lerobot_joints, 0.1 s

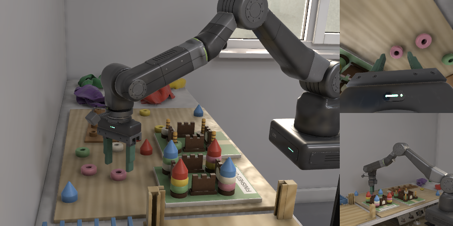R joints -22 67 44 0 69 -24, 731 195 877, 0 0 -100, 71 -71 0, 62. Torso joints 483. Base. Camera 796 1190 1339, -18 -93 -31, -98 18 4
{"j1.pos": -21.6, "j2.pos": 66.9, "j3.pos": 44.2, "j4.pos": 0.0, "j5.pos": 68.9, "j6.pos": -23.5, "grip.pos": 56, "t1.pos": 482.7, "forward.pos": 0.0, "left.pos": 0.0, "turn_left.pos": 0.0}

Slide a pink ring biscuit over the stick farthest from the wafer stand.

{"j1.pos": -21.5, "j2.pos": 67.1, "j3.pos": 44.4, "j4.pos": 0.0, "j5.pos": 68.5, "j6.pos": -23.5, "grip.pos": 56, "t1.pos": 482.6, "forward.pos": 0.0, "left.pos": 0.0, "turn_left.pos": 0.0}
